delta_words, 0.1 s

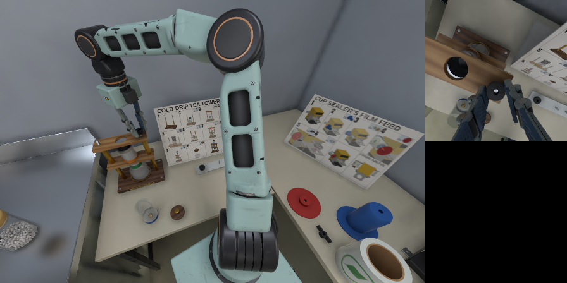R -280 379 440, 1 100 0, 50 -1 87, 29. Base. Camera 669, 0 71 70, 100 0 0

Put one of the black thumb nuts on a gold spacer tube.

R down 5 close 11 B500500500
